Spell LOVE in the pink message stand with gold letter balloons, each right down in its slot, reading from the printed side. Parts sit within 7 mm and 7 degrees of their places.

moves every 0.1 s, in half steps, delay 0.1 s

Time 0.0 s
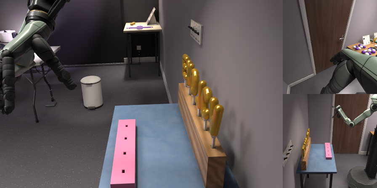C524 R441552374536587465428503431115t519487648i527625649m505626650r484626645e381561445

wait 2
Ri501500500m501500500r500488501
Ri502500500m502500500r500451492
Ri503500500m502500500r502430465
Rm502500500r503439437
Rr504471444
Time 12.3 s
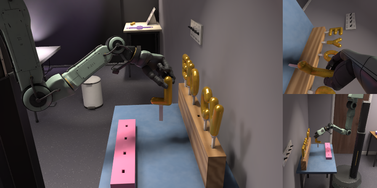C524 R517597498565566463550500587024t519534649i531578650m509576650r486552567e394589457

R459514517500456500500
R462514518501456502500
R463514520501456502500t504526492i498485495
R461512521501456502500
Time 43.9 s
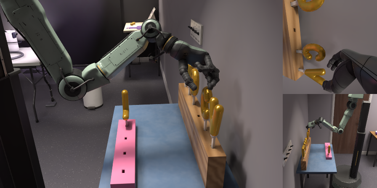C524 R547581449513564424598504520048t519523648i531590650m509590650r486548579e436580467

R547508458497552499500
R539524449497546499500
R524536451497530499500
R510538462500512500500
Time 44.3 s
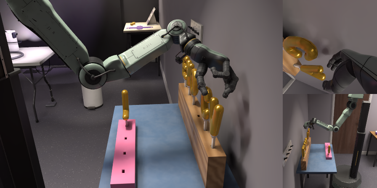C524 R554586439487563423599504487048t519523648i531590650m509590650r486548579e451572468

R501528478500502500500
R499512494
hold
hold
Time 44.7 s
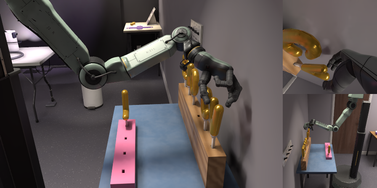C524 R554589436487563423599504486048t519523648i531590650m509590650r486548579e450573467

R499504498
R497514490t500504500i500496500m500496500
R497526483t500505500i500495500m500495500
R498532480
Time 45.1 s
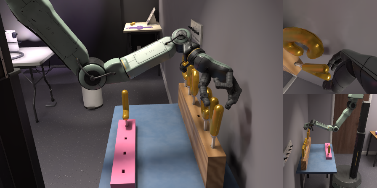C524 R554592434487563423599504486042t519525648i531587650m508587650r486548579e449573466

R499530482t500504500i500495500m500495500
R498518489t500503500i500495500m500495500
Rt500503500m500495500
Rt500504500i500495500m500495500
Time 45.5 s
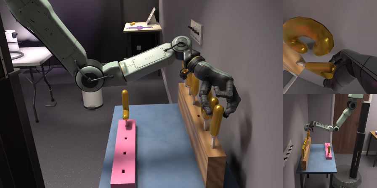C524 R554596431487563423599504486033t519529649i531581650m508581650r486548579e448574465

R500498500t500504500i500495500m500495500
Rt500504500i500495500m500495500
Rt500504499i499499499m500498499
Rt501514496i499495498m499495497r500501498
Rt502524493i498491497m499491496r500500496
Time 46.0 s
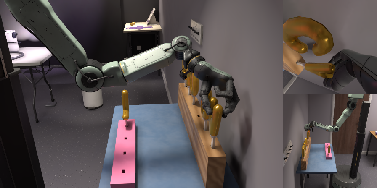C524 R554596431487563423599504486028t519531649i531578650m509578650r486548579e448574465

R500496500t503525493i499489497m499489496
R500484500i499488497m499488496r500500497
R500470500t502523493r500500497
R500460500r500500497
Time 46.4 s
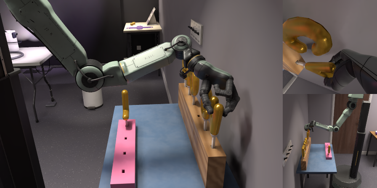C524 R554594431487563423599504486026t519533648i531578650m508578650r486549575e449574465

R497458499m500488495r500501497
R489466504r500501497
R475476508
R452492517r500501497
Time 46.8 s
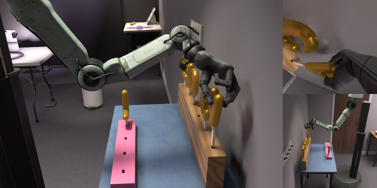C524 R552586432487563423599504486025t519533648i531578650m508578650r486549571e448574465

R429508526
R414520531
R406526533r500501498
R404528534
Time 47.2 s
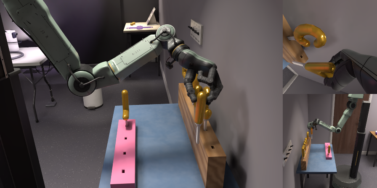C524 R536588438488563423599503487025t519533648i531578650m508578650r486550569e433581466

R404530534
R406532533499500503500
R405532536
R405532536
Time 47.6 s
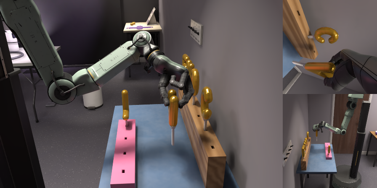C524 R515595445488563423599504488025t519533648i531578650m508578650r486551567e414587464

R404532534
R404530534
R405528536
R407528535
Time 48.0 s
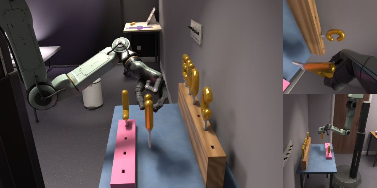C524 R494601453488563423599503488025t519533648i531578650m508578650r486551567e398589458

R412528532
R429526526
R449524519
R468526512
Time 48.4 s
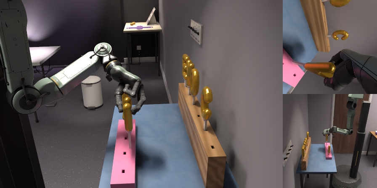C524 R477606459488562423599503488025t519533648i531578650m508578650r486551567e389588451

R483528506
R492518502501500502500
R498506501
hold
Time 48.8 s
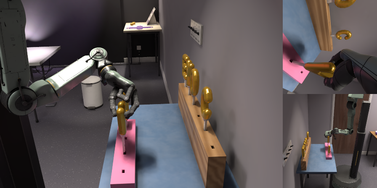C524 R473611461488562423599504488025t519533648i531578650m508578650r486551567e387588450

hold
R500502500
R502504499502500499500
R502508499503500498500
R502510499
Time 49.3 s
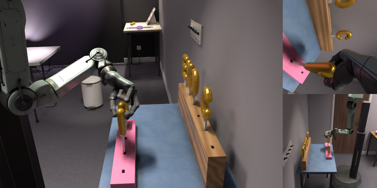C524 R474611461488563424599504488025t519533648i531578650m508578650r486551567e387588450

R501510497
R501510497
R500510500
R500510500
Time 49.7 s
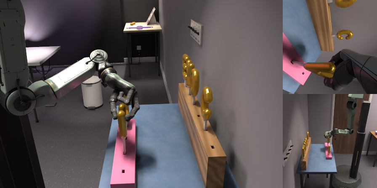C524 R474614460488564424599504487025t519533648i531578650m508578650r486551567e387588449

R500510500
R500510500
R500510500
R500510500
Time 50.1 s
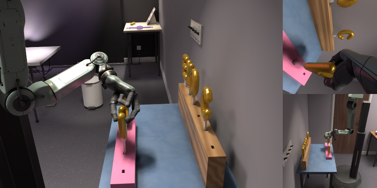C524 R474616460488564424599504488025t519533648i531578650m508578650r486551567e386588449

R498510501
R498510501
R500510500
R502510499
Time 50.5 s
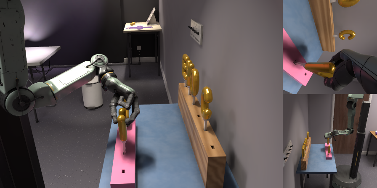C524 R474618460488564424599504488025t519533648i531578650m508578650r486551567e386588449

R500510500
R500510500
R500510500
R500508500
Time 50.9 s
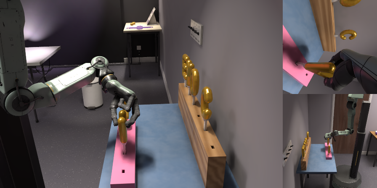C524 R474621460488564424599504488025t519533648i531578650m508578650r486551567e386588449

hold
hold
Rt502517496i498491498m499491497
R500500500t501505499i500497499m500497499
R500498500t500499500i500501500m500501500
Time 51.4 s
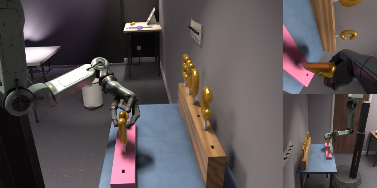C524 R474621460488564424599504488026t519532648i531578650m508578650r486551567e386588449

hold
R500498500i500501500m500501500
Rt500500499i500501500m500501500
Rt500497500i500504500m500503500
Rt500493500i500509500m500508500r500499504
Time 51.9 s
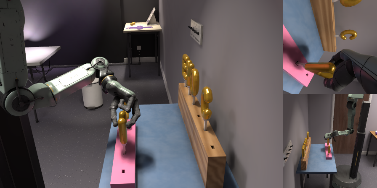C524 R474621460488564424599504488031t519530648i531580650m508581650r486551567e386588449

Rt500491501i500510500m500510500r500499506
Rt500494500i500507500m500507500r500499506
R500492504r500499507
R503482512r500499506
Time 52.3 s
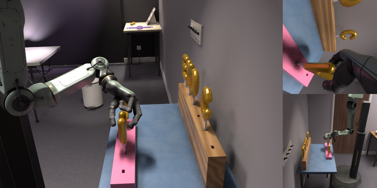C524 R474620461488564424599504487048t519523648i531590650m508590650r486550574e386588449

R505468520t501500500r500499505
R505458527r500499503
R517448541503500498500
R534438557505498492500
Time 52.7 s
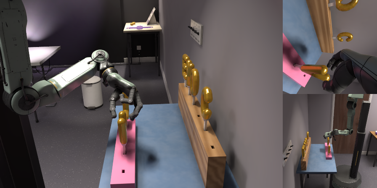C524 R476611467489565425599503488048t520522648i531590650m508590650r487548579e391588453

R551442565510494482500
R564456569516488472500
R572468566519486465500
R576474564521486462500
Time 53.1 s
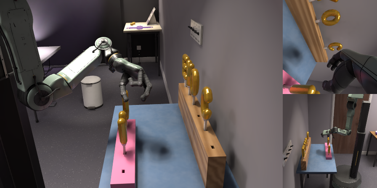C524 R490601482507573432599485495048t520522648i531590650m508590650r487548580e399589461

R577478566521484462500
R577478566519484465500
R577478566520486467500
R578478568520486467500
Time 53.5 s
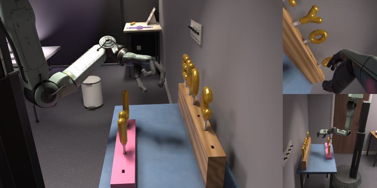C524 R508596497533577445592460500048t520523648i531590650m508590650r487548580e404588466

R576476569517486466500
R575476567517486466500
R575476567520484467500
R575476567520484467500
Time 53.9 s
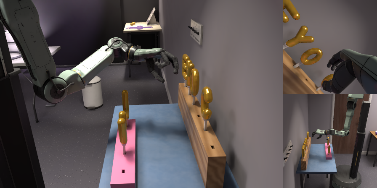C524 R526590513556572459580439502048t520523648i531590650m508590650r487548580e410587472

R574478561518486468500
R571484553516488472500
R559496537511490479500
R545510517506494490500
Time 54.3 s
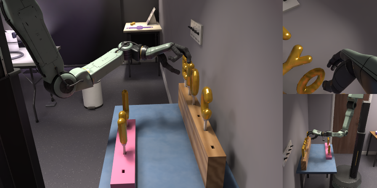C524 R541586525572563472566425500048t520523648i531590650m508590650r487548580e418584478

R527512502
R511506498502498499500
hold
hold
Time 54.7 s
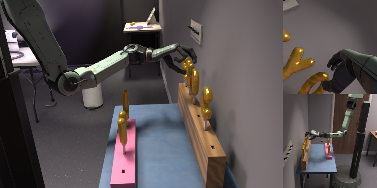C524 R545588526573563474565424500048t520523648i531590650m508590650r487548580e419584479

R510510494i500499500m500499500
R523522491t500504500i500496500m500495500
R526526489t500505500i500495500
R524522490500498500500i500495500m500494500
